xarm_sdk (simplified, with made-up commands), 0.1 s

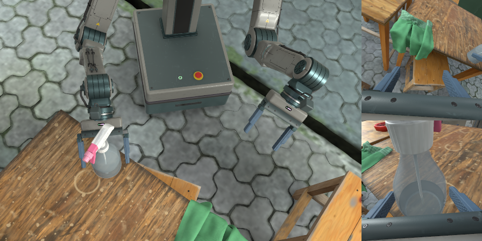R 740 -410 804, 87 -3 -50, -4 -100 0, 110. L 768 20 900, 51 -58 -63, -56 -78 28, 86. Camera 1086 -350 1827, -39 15 -91, 18 98 9
right.set_servo_cartesian([739.6, -409.6, 804.5, 179.6, -60.3, -1.8])
right.set_gripper_position(850)
left.set_servo_cartesian([768.1, 19.6, 900.4, 156.4, -46.3, -17.8])
left.set_gripper_position(665)

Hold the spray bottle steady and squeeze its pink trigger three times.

right.set_servo_cartesian([739.6, -410.1, 804.6, 179.7, -60.2, -1.9])
right.set_gripper_position(804)
left.set_servo_cartesian([768.3, 19.6, 900.0, 156.3, -46.3, -17.8])
